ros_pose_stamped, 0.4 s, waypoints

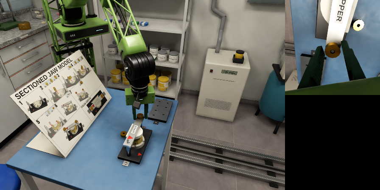R 1061 -120 947, 0 0 -100, -48 -88 0, 36. Base. Camera 1589 -490 1513, -66 48 -57, 59 81 -1
pose: {position: {x: 1.0608, y: -0.1199, z: 0.9474}, orientation: {x: -0.969, y: 0.247, z: -0.001, w: 0.001}}
gripper: {position: 0.0359}
base: {forward: 0.0000, left: 0.0000, turn_left: 0.000}

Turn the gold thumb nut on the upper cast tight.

pose: {position: {x: 1.0610, y: -0.1197, z: 0.9475}, orientation: {x: -0.997, y: -0.078, z: 0.000, w: 0.001}}
